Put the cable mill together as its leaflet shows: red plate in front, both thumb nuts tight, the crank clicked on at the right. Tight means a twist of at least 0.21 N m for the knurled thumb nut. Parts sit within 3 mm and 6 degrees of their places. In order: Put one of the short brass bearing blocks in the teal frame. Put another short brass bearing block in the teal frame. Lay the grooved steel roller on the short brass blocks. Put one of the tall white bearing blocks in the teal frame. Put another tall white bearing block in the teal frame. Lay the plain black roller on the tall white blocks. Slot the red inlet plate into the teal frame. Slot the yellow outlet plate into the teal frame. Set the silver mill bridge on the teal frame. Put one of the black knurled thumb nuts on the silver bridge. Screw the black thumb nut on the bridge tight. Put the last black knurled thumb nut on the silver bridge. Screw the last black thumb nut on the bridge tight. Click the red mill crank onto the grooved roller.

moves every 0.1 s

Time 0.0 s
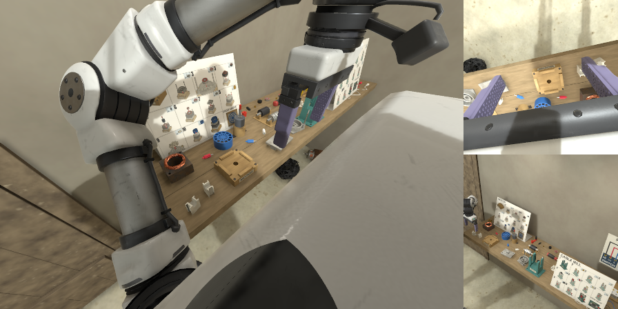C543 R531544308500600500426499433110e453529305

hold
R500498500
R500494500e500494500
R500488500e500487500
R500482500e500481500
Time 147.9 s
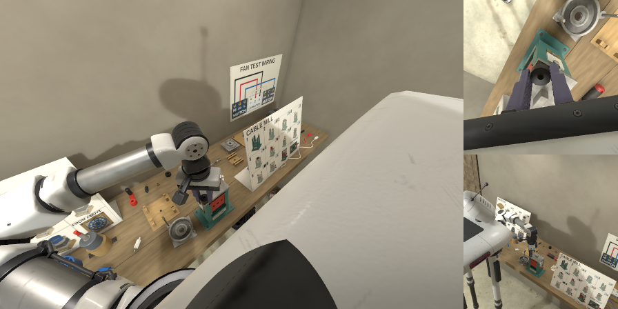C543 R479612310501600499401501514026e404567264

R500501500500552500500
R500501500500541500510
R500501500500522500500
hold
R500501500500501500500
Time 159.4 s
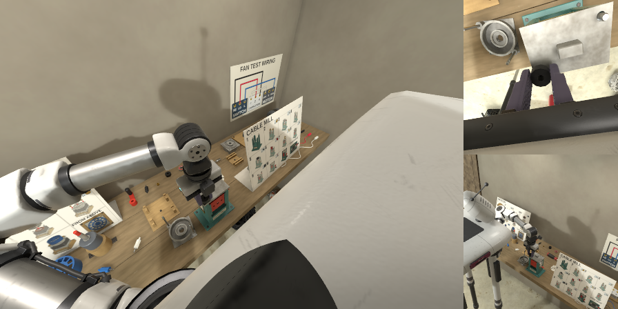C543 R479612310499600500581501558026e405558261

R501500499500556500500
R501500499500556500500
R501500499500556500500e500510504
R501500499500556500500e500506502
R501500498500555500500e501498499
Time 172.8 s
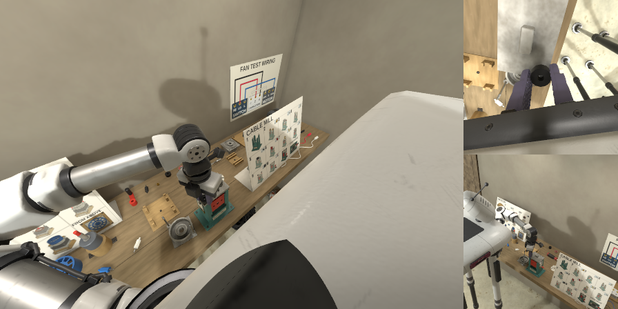C543 R479613310500600500589500454026e404561262

R501500499500550500500e497526509
R501500499500550500500e499520508
R501500498500550500500e500503501
R501500498500550500500
R500500498500550500500e500498498
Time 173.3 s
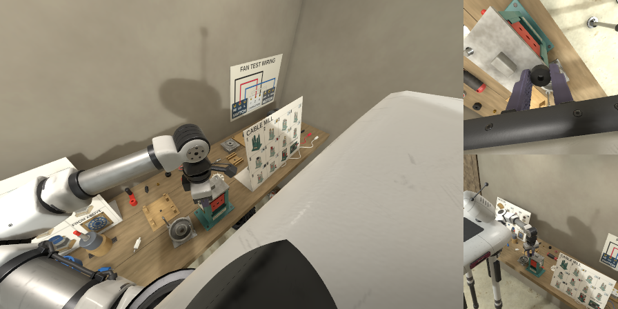C543 R479613310500600499517499401026e404569264

R500500498500550500500e500499499
R500500498500549500500e500497498
R500500498500550500500e500499499
R500500498500550500500e500501500
R499500498500548500500e500498498
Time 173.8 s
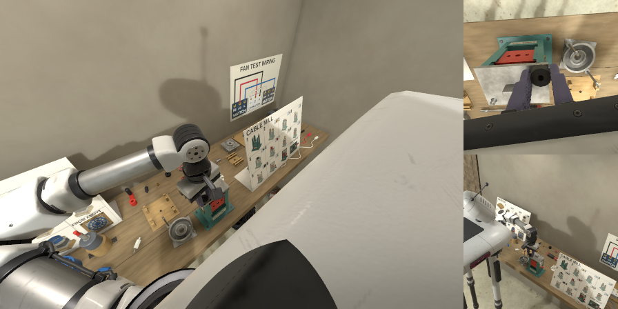C543 R479613310500600499432500427026e404568264

R499500498500537500500
R499500498500525500500
R499500498500519500500
R499500498500518500500e501503501
R499500499500518500500e500495497
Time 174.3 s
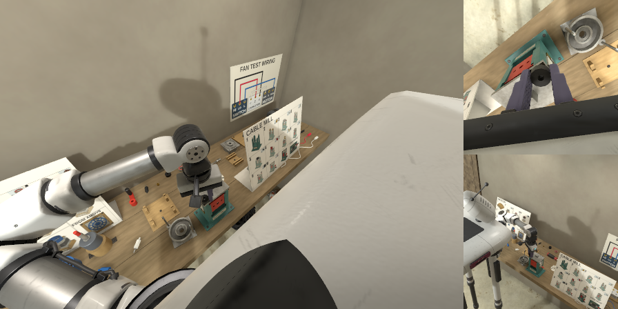C543 R479613310500600499405500468026e404570265

R499500499500517500500e500488494
R499500499500511500500
hold
hold
R500500500500500500500
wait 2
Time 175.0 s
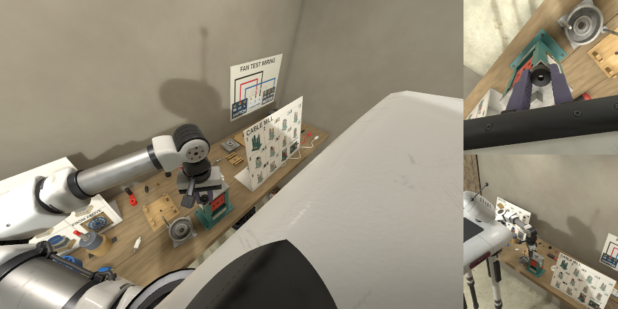C543 R479613310500600499401500484026e404567264

hold
R500500500500500500510
hold
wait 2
R500499500500500500508
R498487500
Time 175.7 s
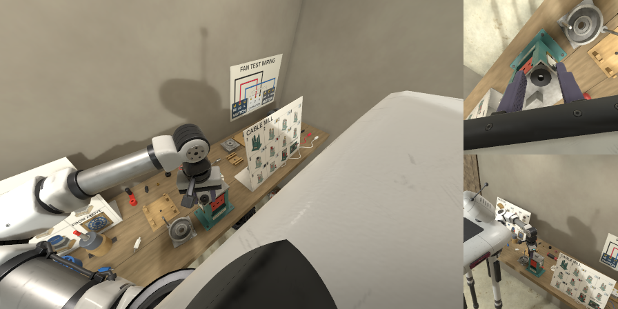C543 R479613310500600499401500484044e404567264

R496473502500499501500
R486472513501496501500e503472489
R474482527501493501500e502474485
R465496535502492501500
R463508537502491502500
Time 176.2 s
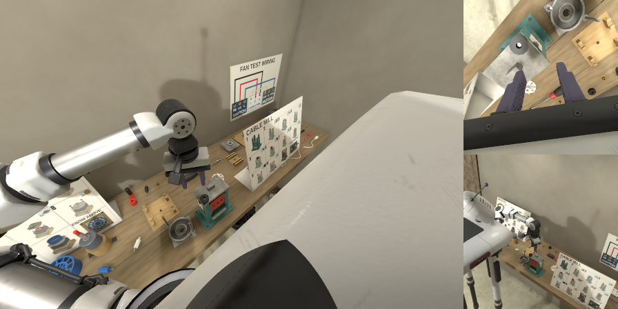C543 R469602320499600501403499476044e405558259

R463516537503490502500
R464519536503490502500
R464522535503489502500
R465524535503489502500
R466526535504489502500
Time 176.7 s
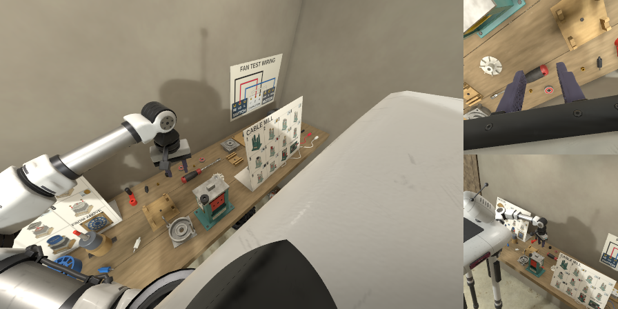C543 R450612338496600504410498457044e404563261

R466527535504489502500
R467529533504489502500
R468530533504490502500
R468531533504491502500
R469531532503491501500
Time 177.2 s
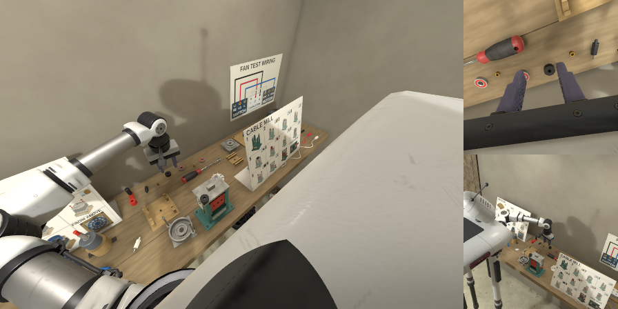C543 R432628356491599509420499441044e404571267

R473531528503492501500
R478530523503494501500
R485527516502496501500
R493524508
R499516503
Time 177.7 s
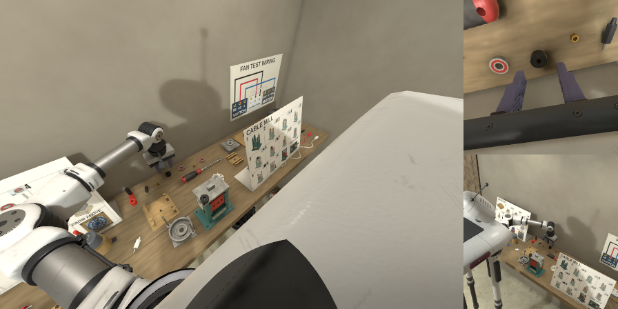C543 R421642366490599511426500433044e406578273

hold
R500501500
hold
hold
R500506500500496500500
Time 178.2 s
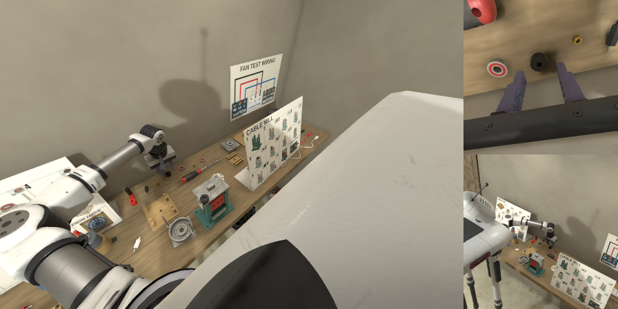C543 R421644366489599511426500433044e406579273

R501512500500492500500
R501515500500493500500
R500513500501496500500
R500511500
R500509500
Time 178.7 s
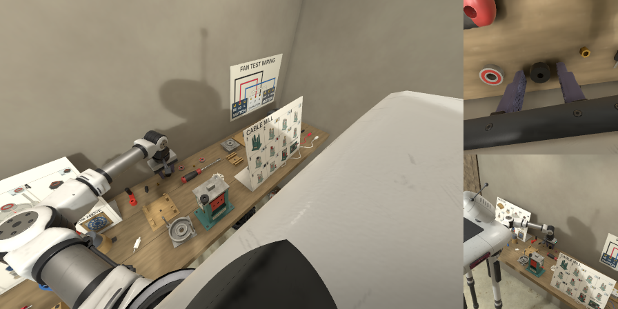C543 R422651366488599511432500426044e406582274

R500505500
hold
hold
R500500500500500500474
hold
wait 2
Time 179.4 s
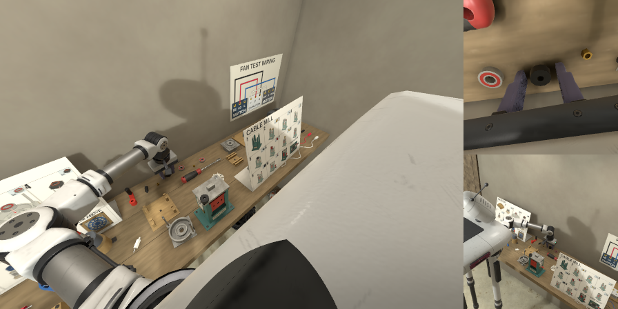C543 R422652366488599511432500426035e406583274

hold
hold
hold
hold
R500485500
R502469500500499500500
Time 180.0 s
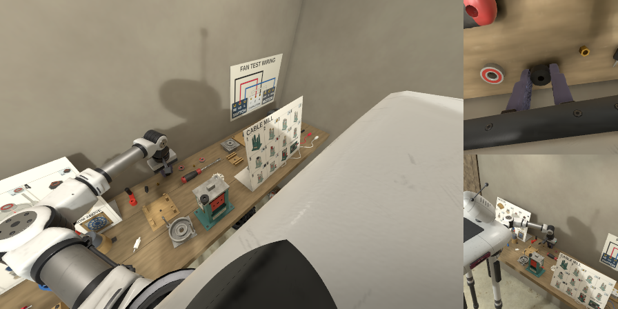C543 R422647366488599511432500426026e406582274

R511462495500492499500
R521463489499483498500
R528467484499477497500e501487501
R532471483499475497500
R532474483499473497500
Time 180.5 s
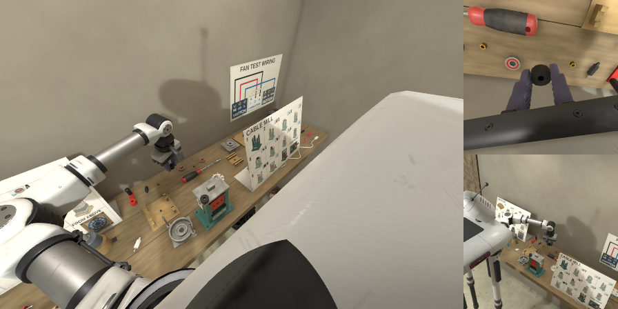C543 R435630360489599506462502407026e406573274

R532475483499471497500
R532477483499470498500
R532479483499470498500
R532479483498470498500
R532479483498470499500
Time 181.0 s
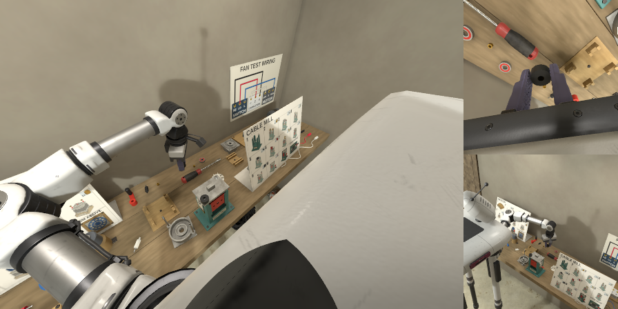C543 R452618351490600498517500401026e408566276

R532480483498470500500
R533481483499470500500
R533482482499470501500
R535482481498470501500
R536483481498471501500
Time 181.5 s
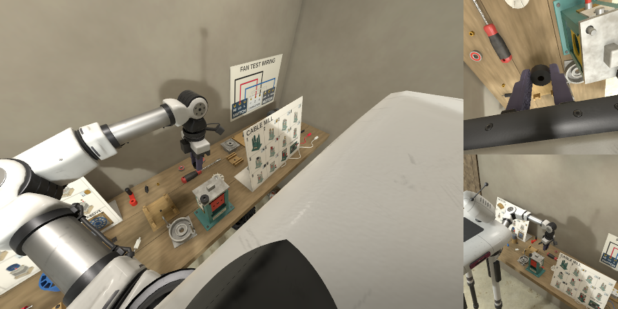C543 R470608341491599490566498425026e413556281

R537485480498473502500
R535490481499477502500
R531496484499481501500
R521507489499487500500
R511514494499492500500
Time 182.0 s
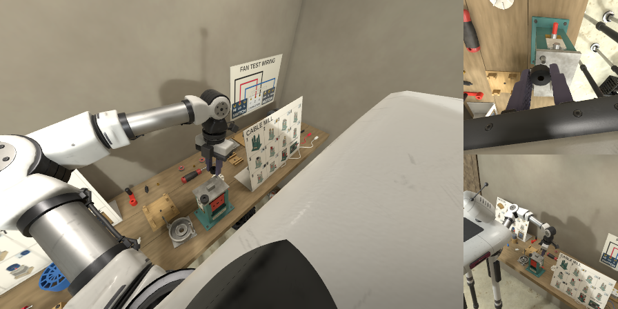C543 R485606333492599485588500452026e419548286

R504511498500496500500
R501504499
hold
hold
hold
R500501501499500501500
